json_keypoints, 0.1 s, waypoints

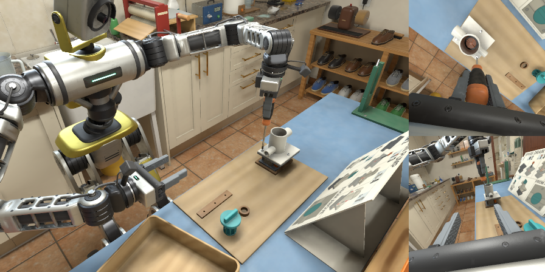R 422 -3 989, 0 100 -6, 100 0 1, 65. L 464 335 1032, 0 0 -100, 45 -89 0, 29. Base. Camera 881 -318 1494, -59 55 -60, 69 73 -1
{"right": {"points": [422.2, -123.1, 996.4, 379.7, -3.3, 988.7, 465.0, -3.4, 989.2]}, "left": {"points": [464.2, 334.4, 1152.2, 475.0, 313.1, 1032.0, 453.0, 356.7, 1032.3]}, "base": [0.0, 0.0, 0.000]}

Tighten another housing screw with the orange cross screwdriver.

{"right": {"points": [422.4, -122.6, 997.0, 380.0, -2.8, 988.7, 465.4, -2.9, 989.4]}, "left": {"points": [464.4, 334.4, 1152.3, 477.4, 320.7, 1032.2, 450.7, 349.0, 1032.4]}, "base": [0.0, 0.0, -0.001]}
